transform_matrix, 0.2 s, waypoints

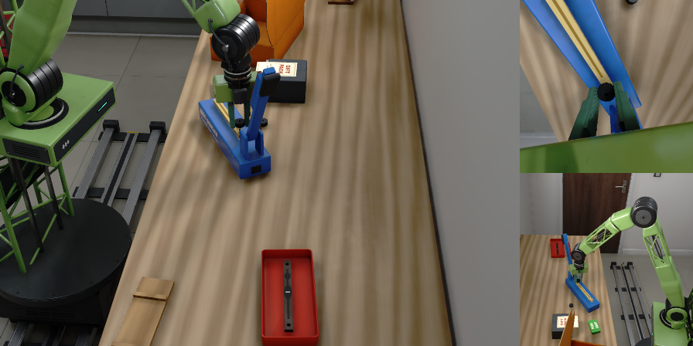R 715 -53 90, 0 0 -100, 87 49 0, 25. Base. Camera 1272 -1378 1088, -28 73 -62, 94 35 -2
matrix: -0.489 0.872 0.004 0.715 0.872 0.489 -0.001 -0.053 -0.003 0.003 -1.000 0.090; gripper: 0.025
base: 0.000 0.000 0.000

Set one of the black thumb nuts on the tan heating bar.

matrix: -0.489 0.872 0.004 0.715 0.872 0.489 -0.001 -0.054 -0.003 0.003 -1.000 0.087; gripper: 0.017
